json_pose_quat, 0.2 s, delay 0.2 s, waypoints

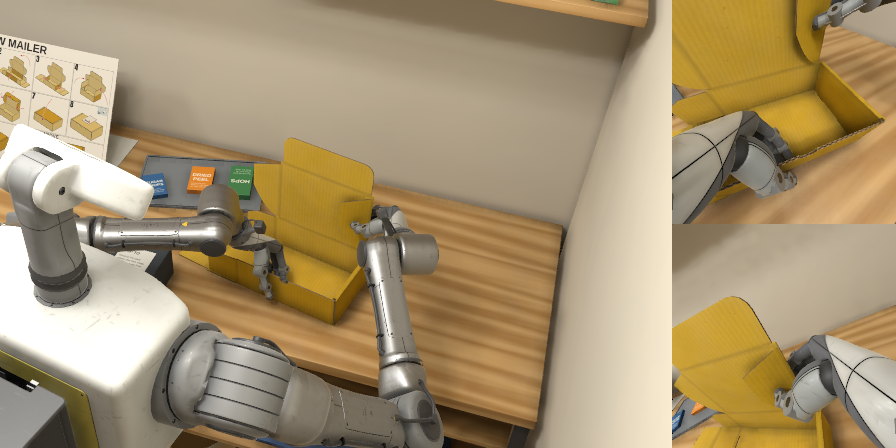R 747 -100 951, 7 85 -51, 99 -13 -7, 9, tips 18 44 129, 24 67 133, 7 72 133, -11 75 131. L 603 14 827, -34 -42 -84, -93 7 35, 18, tips 16 -33 135, 25 -68 135, 6 -67 135, -11 -64 128. Base. Camera -461 -587 2111, 68 30 -67, 45 -89 6
{"right": {"position": [0.747, -0.100, 0.951], "rotation": [0.348, -0.665, -0.562, -0.349], "gripper": 0.009, "thumb": [0.018, 0.044, 0.129], "index": [0.024, 0.067, 0.133], "middle": [0.007, 0.072, 0.133], "ring": [-0.011, 0.075, 0.131]}, "left": {"position": [0.603, 0.014, 0.827], "rotation": [0.280, 0.682, -0.675, 0.025], "gripper": 0.018, "thumb": [0.016, -0.033, 0.135], "index": [0.025, -0.068, 0.135], "middle": [0.006, -0.067, 0.135], "ring": [-0.011, -0.064, 0.128]}, "base": [0.000, 0.000, 0.000]}

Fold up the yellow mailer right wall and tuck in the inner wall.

{"right": {"position": [0.755, -0.089, 0.949], "rotation": [0.346, -0.669, -0.559, -0.347], "gripper": 0.000, "thumb": [0.016, 0.060, 0.124], "index": [0.022, 0.051, 0.129], "middle": [0.006, 0.061, 0.132], "ring": [-0.011, 0.064, 0.130]}, "left": {"position": [0.600, 0.015, 0.809], "rotation": [0.295, 0.679, -0.672, 0.020], "gripper": 0.021, "index": [0.025, -0.069, 0.136], "middle": [0.006, -0.071, 0.137], "ring": [-0.014, -0.099, 0.134]}}
